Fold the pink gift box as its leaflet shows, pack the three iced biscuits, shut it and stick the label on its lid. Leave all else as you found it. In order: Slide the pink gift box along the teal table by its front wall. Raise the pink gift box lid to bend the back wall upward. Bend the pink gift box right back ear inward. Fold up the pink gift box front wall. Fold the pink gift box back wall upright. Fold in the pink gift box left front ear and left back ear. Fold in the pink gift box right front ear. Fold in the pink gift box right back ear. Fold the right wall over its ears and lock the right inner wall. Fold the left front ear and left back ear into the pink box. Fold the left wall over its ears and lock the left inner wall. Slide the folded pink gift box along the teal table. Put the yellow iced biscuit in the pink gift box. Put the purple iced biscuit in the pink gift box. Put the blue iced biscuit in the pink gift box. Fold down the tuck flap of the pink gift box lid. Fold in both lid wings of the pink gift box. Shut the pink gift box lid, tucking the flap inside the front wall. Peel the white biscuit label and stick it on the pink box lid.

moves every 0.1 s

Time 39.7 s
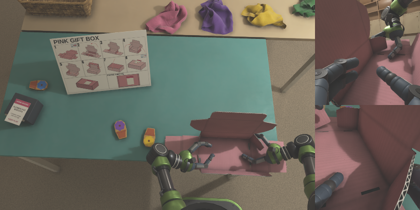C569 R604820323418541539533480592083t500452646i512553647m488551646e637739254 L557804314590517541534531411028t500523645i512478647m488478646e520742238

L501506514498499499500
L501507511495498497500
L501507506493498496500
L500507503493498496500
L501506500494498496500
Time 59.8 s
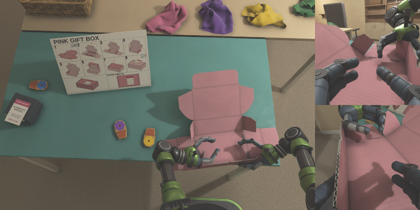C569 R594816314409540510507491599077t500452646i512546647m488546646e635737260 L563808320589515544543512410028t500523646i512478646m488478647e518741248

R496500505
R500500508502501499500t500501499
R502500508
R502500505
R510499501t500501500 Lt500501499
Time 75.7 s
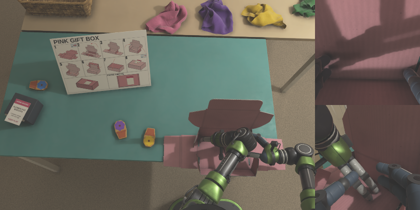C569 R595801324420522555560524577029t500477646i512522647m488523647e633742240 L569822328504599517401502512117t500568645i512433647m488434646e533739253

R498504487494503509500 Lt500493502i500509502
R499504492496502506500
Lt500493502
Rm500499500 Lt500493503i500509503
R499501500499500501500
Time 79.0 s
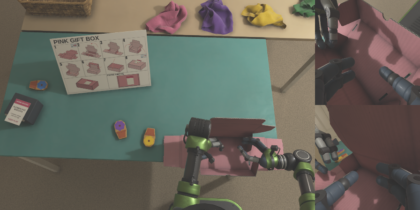C569 R594803320420520557560530574028t500477646i512522647m488521646e632742238 L559798311565576501439553440036t500527645i512473647m488474646e520742237

L485488491479461456500t500497500i500505500m500504500
L485490496478461456500t500487496i500508498m500510498
L485499499476462456500t500498500i500502500m500502500
Rm500512501 L486510500476467458500t500491497i500507498m500507498
L491518501483477471500t500505502i500498501m500497501
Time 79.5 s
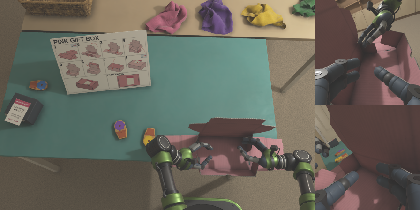C569 R594803320420520557560530574028t500477646i512522647m488522646e632742238 L553795309592527530518540410022t500519644i512480646m488480646e521742232

L497521501491488485500
L503520501498495496500
L505518501500497500500
Rm500513502 L504514503i500499500
L502509506
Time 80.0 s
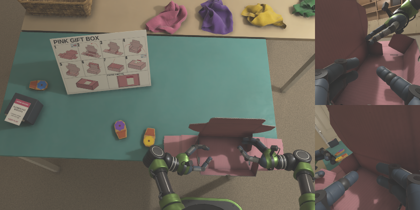C569 R594803320420520557560530574028t500477646i512522647m488522647e632742238 L553803310590517540533531411028t500523646i512478646m488478646e521742235

L501505511500500500500
Rm500512501 L501503514
L502503517
L503504517
L503505517
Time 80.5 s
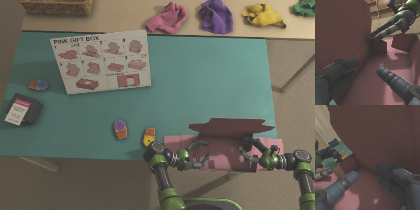C569 R594803320420520557560530574029t500477646i512522647m488523647e632742238 L553804315590517540533530411028t500523646i512478646m488478647e519742241

Rm500511501 L502506515500499500500
L501508513497499498500
Rm500511500 L501509509495498497500
L502509505493498496500
Rm500511500 L503508501493497496500
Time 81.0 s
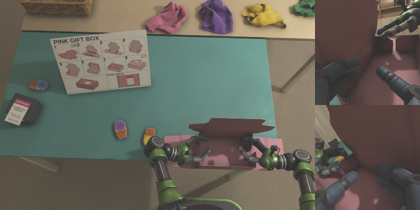C569 R594803320420520557560530574028t500477646i512522647m488522646e632742238 L554806321590518540535524410028t500522645i512478646m488478647e517741248

L503507500495497496500
L504506499497497497500t500502500
hold
Rm500512502
L502504499
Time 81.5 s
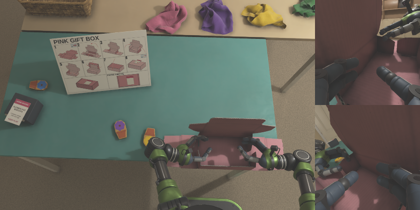C569 R594803320420520557560530574028t500477646i512522647m488522646e632742238 L554807321589518542539517409029t500523645i512478646m488477647e517741249

hold
Lm500501500
hold
L504505499
L506506498501501498500
L509506498500502498500
L511506498500503498500
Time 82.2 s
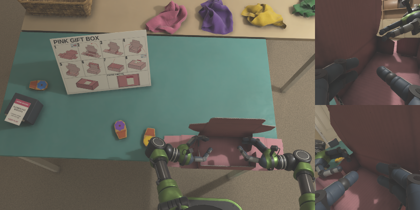C569 R594803320420520557560530574029t500477646i512522647m488523647e632742238 L555807321589518541538517409029t500523645i512478646m488478647e517741249

L512506499501503498500
L511506499501503498500
Rm500510501 L509505499
L507505499
L505505499501501498500
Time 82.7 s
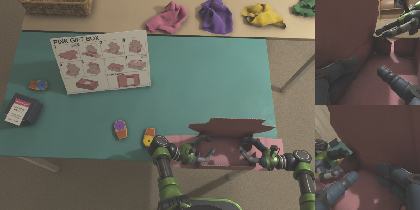C569 R594803320420520557560530574029t500477646i512522647m488523647e632742238 L559808321591518538535517408029t500524646i512478646m488478647e517741251

hold
L503505499
hold
Lm500501500
Rm500509501
Lt500499500
hold
R500504501 L502503499
R500503502 L503502499
hold
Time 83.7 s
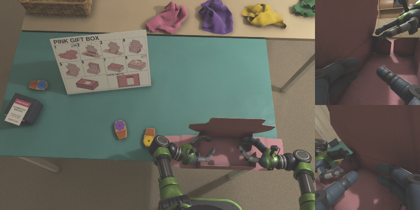C569 R594803320420520557560530574029t500477646i512522647m488523647e632742238 L559808321591519537535517408028t500523645i512478646m488478647e517741251

L505502499
L506502499
L508503499
L509503499t500501500
L509502499
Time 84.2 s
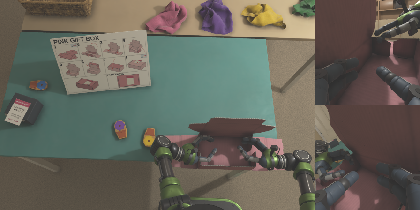C569 R594802320420520557560531574029t500477646i512522647m488523647e632742238 L561808321591518537535517408028t500523645i512478646m488478647e517741251

L508502499
Rm500508500 L507502499
hold
hold
Rm500509501 Lm500501500
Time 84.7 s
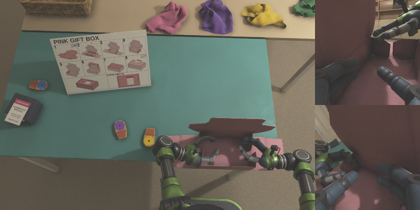C569 R594802321420520557560531574028t500477646i512522647m488522646e632742238 L563808320591517537535517408028t500523645i512478646m488478647e518741251

Lt500499500
hold
R500503501
R500501501
R500498502
R500496502m500509502 L502501500501500499500
R500495502 L503501499
R500496501m500503501 L504501499
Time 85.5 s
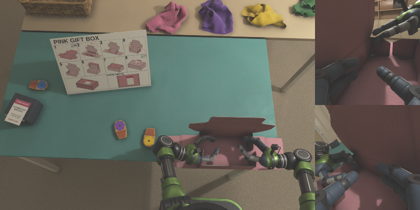C569 R594801321420520556559532574032t500477646i512522647m488530648e632742238 L563808321591518537535517408028t500523645i512478646m488478647e518741250

R500497500m500497500 L505502499
Rm500493499 L506502499
Rm500493499 L506502499
Rm500495499 Lm500500501
Rm500497499
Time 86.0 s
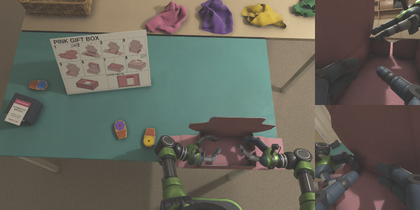C569 R594801321419519556559532574029t500477646i512522647m488524647e632742238 L565808321591518538535518408028t500523645i512478646m488478647e518741250

hold
Lm500501500
Lt500501500
Lm500501499
hold
R501499498
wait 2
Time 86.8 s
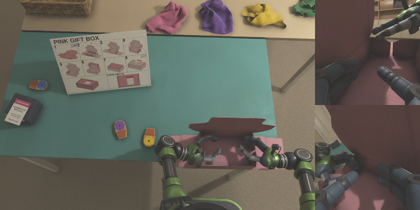C569 R594801321419519556559532574029t500477646i512522647m488523647e632742237 L565808321591518538535518408029t500524646i512478646m488478647e518741250

Lt500499500
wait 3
L501503499503500498500
L501504498505500498500
L501505498507500499500
L501506498507501499500
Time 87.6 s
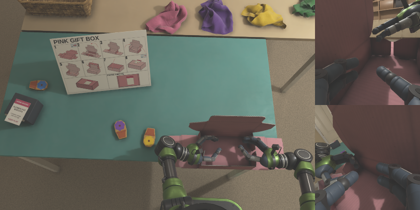C569 R594801321419519556559532574029t500477646i512522647m488523647e632742237 L565808321591517539535522409028t500523645i512478646m488478647e518741250

L501506497506501498500
L501506497
hold
hold
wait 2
L501507498503500494500t500501500
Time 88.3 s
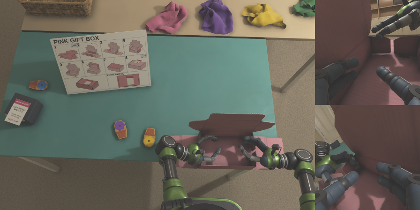C569 R594801321419519556559532574029t500477646i512522647m488523647e632742238 L565809321590519538534523409028t500523645i512478646m488478647e518741249

L501507498501500494500
L501507498500500494500
L501506498
hold
hold
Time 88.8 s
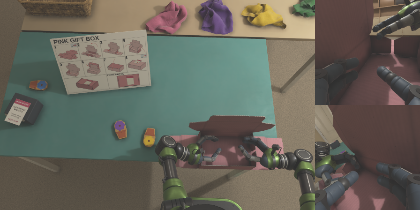C569 R594801321419519556559532574029t500477646i512522647m488523647e632742237 L565809321590520539535521409029t500524645i512478646m488478647e518741249

R507492498502499498500t500495500i500505500m500504500
R517484496504499495500t500491500i500509500m500508500
R534483492510497488500t500492500 Lm500499500
R547490490516496481500
R555506489521493473500 Lt500499500
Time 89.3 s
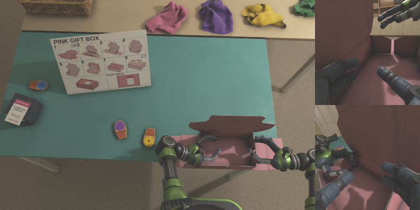C569 R606796318421524556560513579045t500468646i512530647m488530647e631742233 L565809321590520539535521409029t500524645i512478646m488477647e518741249

R555522491522488468500 L501506498
R542538495518479470500
R525547499511470477500 L501507498502501495500
R503543503503467489500 Lm500501499
R486532505496469500500
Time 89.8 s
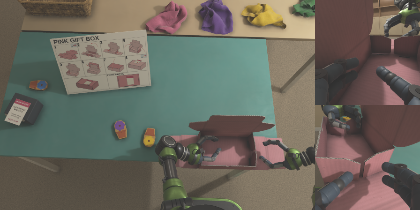C569 R618812316414539534528479594046t500468646i512531647m488530647e637741245 L565809321590521539534521408028t500523645i512478646m488478646e518741249

R477518504493477504500 Lt500501500m500501500
R475509503494485503500
R481504500497492501500
R490501500
R506500496503503499500
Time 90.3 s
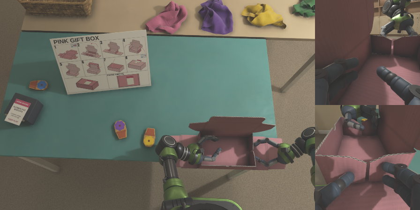C569 R612815316408537515510486598043t500470645i512531647m488530647e642736264 L566809321590521539534521408029t500524645i512478646m488478646e518741249

R523500492506507498500
R539499482510514496500
R548499473514519495500
R553503462516523493500
R555507457518525491500
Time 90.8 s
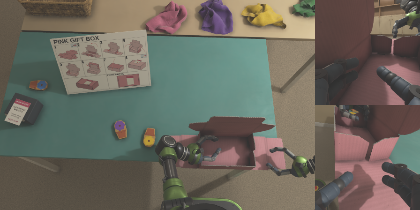C569 R630816307418538542531468590046t500468646i512531647m488530647e639741245 L565809321590521539534521408029t500524645i512478646m488478646e518741249

R551511459519526492500
R544513465520526493500
R532517475520525494500
R522521484519524495500 L500507498m500499500
R512521494516522496500
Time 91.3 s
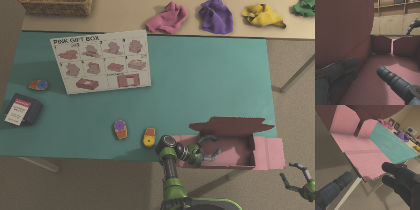C569 R647822295443526578555442560046t500468646i512531647m488530647e630742232 L565809321590521538534521408029t500524645i512478646m488478646e518741250

R506517502512520497500
R502510505507515498500 L501507497
hold
hold
Lm500501500
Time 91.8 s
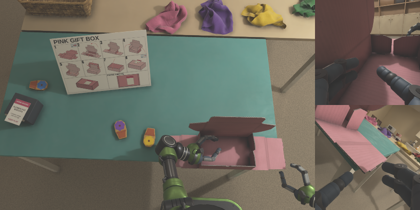C569 R648825296457520588562436545046t500468646i512531647m488530647e628742231 L565809321590521539534521408029t500524645i512478646m488477647e518741249

R500500501500500500500
hold
Lm500501501
R499500501
hold
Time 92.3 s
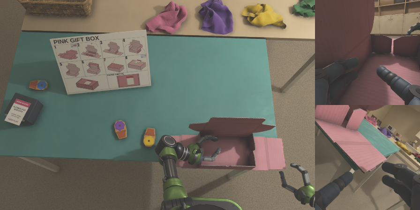C569 R648825297457519588562436545046t500468646i512531647m488530647e628742231 L565810321590521538534521408029t500524645i512478646m488478647e518741249

R498500502 Lt500499500
R498500503
Lm500500499
hold
Lt500501500
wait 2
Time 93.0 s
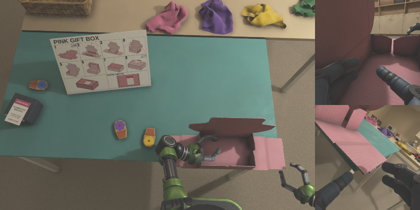C569 R648825297457520588562436545046t500468646i512531647m488530647e628742231 L565810321590521538534521408028t500523645i512478646m488478647e518741249

R498500506504506501500
R497499511506511504500
R498492511501512515500
R501484509494510526500
R501475510488506534500
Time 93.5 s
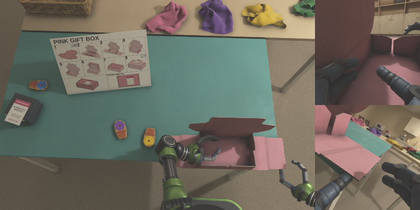C569 R648822301466513593579450536046t500468646i512531647m488530647e628742231 L565810321590521538534521408029t500523645i512478646m488478647e518741249

R497470513485504536500
R490465519486501533500
R482462523489498528500
R473460527492494518500t500501500
R469461528495491510500 Lm500502500
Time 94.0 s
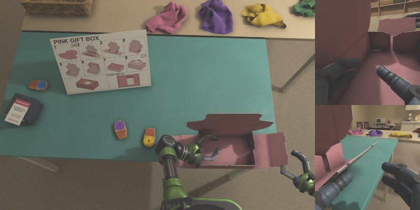C569 R641807309459515590590493543045t500469646i512531647m488530647e627742229 L565809322590521538534522409030t500523645i512478646m488475647e518741250

R476472521497492504500 Lm500503500
R486485511 Lm500504500
hold
hold
Rt500499500
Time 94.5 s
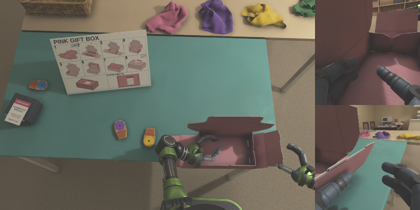C569 R637801313453515587588495548045t500469646i512531647m488530647e625742227 L565810322590521538534521408028t500523645i512478646m488479647e518741250

hold
hold
R500501500 Lm500500499
R501501500
Lm500499500
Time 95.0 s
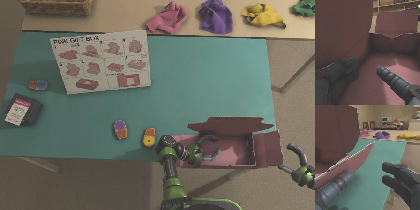C569 R637801313453515587588495548045t500469646i512531647m488530647e625742227 L565810322590521538534521408028t500523645i512478646m488479646e518741250

hold
Rt500499500 Lm500498500
Lm500499500
Lm500499500
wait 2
L502505497505501494500m500499501
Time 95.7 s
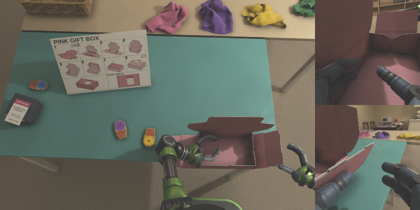C569 R637801313453515587588495548046t500468645i512531647m488530647e625742227 L565810322590521538534521408029t500523645i512478646m488478646e518741250

L502505497506501494500
L503505497507501494500
L504505497507500494500
L503506497507500493500m500501500
hold
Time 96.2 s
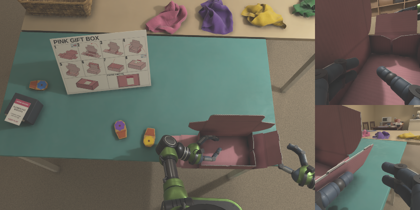C569 R637801313454515587588495548045t500468645i512531647m488530647e625742227 L566809322590520538534524409029t500523645i512478646m488476647e518741249

Lm500502499
hold
hold
R484489506498492497500 Lm500501500
R467479511495485495500
R454474514490480491500
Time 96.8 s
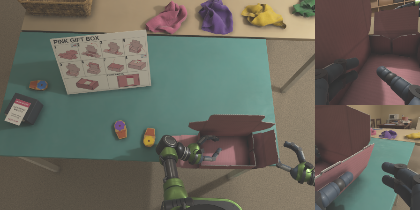C569 R631797315445520581582494557045t500468645i512531647m488530647e625742226 L566809322590521538533524409029t500523645i512478646m488478646e518741249

R450478513486480488500
R450484511482482486500
R452491510479486484500
R457498509479492481500
R463505509482497478500
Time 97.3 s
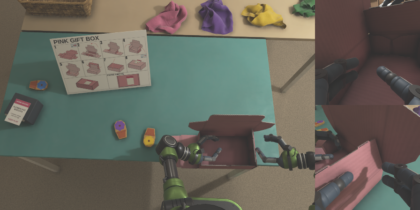C569 R610793319439554558567495574045t500469645i512531647m488530647e626741222 L566809322590521538534524409029t500523645i512478646m488478647e518741249

R470511509487506479500 L502507497504501493500
R476517510492514480500 L502507496503500493500
R483522510499523484500 L502508497502500493500
R490525509505528487500
R497528505507531492500 L502507497503500493500
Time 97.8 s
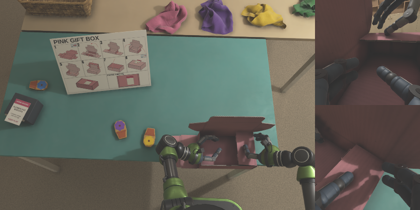C569 R602802323472570565581481555045t500469645i512531647m488530647e629740214 L566810322590522538534522408029t500523645i512478646m488478646e518741250

R502528502507532497500
R507531500505533502500t500498501
R509530500504532506500
R508528503502531511500
R506526505500529514500
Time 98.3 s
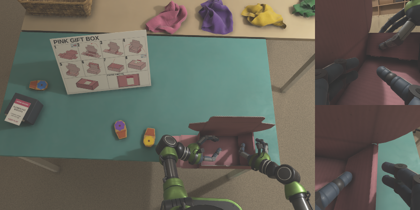C569 R605813323501566575598486512047t500466646i512531647m488530647e634738206 L566810321590522538534521408029t500523645i512478646m488478646e518741250

R504518505499520511500t500501500
R503510503499511506500
Rt500502500
hold
Rt500503500
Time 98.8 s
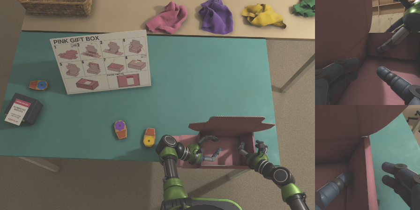C569 R606816324506567574600493498048t500466646i512531647m488530647e635738207 L566810321590522538534521408029t500523645i512478646m488478646e518741249

R501502502t500501500i500495500m500496500
R501503502m500495500
R502505502i500494500m500495500
R503505502500500501500i500494500m500495500
R504505502500500502500i500494500m500495500
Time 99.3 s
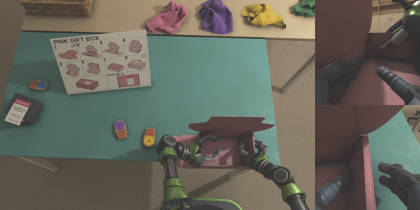C569 R607817324505567574600494498041t500466646i512524647m488525647e635739208 L566810321590522538534521408029t500523645i512478646m488478646e518741249

R503504501i500494500m500495500
R502503501500500502500i500494500m500495500
R502502501500500503500i500494500m500495500
R502501501500500503500i500494500m500495500
R502501501500500503500i500494500m500495500 Lt500499500
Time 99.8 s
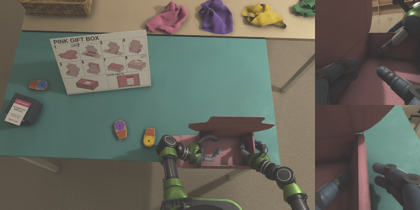C569 R607818324502567575600498498034t500466646i512516647m488517647e634739208 L566810321590522538534521408029t500523645i512478646m488478646e518741249

R502500501500500503500i500494500m500495500
R502499501500500503500i500494499m500495500 Lm500500501
R501498501500500503500t500501499i500494499m500495500
R501497501500500503500i500494500m500495500 L503507497t500501500
R501497501500500504500m500495500
